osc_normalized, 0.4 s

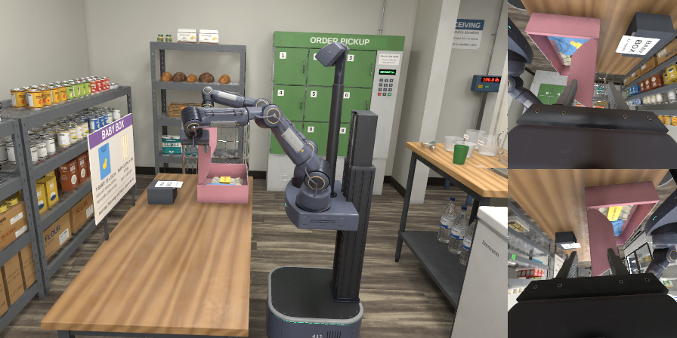R 599 -216 261, -7 70 -71, -100 -9 1, 56. L 571 232 261, 2 -71 -71, 100 4 -2, 56. Base. Camera 308 1757 666, 2 -95 -30, -100 -3 4

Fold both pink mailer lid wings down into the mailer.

[-0.018, 0.134, 0.003, 0.002, 0.007, 0.065, -0.02, -0.006, -0.131, 0.002, -0.005, 0.004, -0.052, -0.03, 0.000, 0.000, 0.000]
